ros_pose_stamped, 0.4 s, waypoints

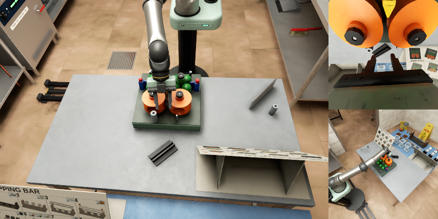R 836 -66 161, 44 6 -90, -12 99 0, 42. Base. Camera 1369 43 912, -56 -11 -82, -10 99 -7
pose: {position: {x: 0.8362, y: -0.0658, z: 0.1613}, orientation: {x: -0.059, y: 0.972, z: 0.016, w: 0.228}}
gripper: {position: 0.0424}
base: {forward: 0.0000, left: 0.0000, turn_left: 0.000}

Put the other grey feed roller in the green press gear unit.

pose: {position: {x: 0.8087, y: 0.0727, z: 0.1607}, orientation: {x: -0.116, y: 0.967, z: 0.031, w: 0.224}}
base: {forward: 0.0000, left: 0.0002, turn_left: 0.000}
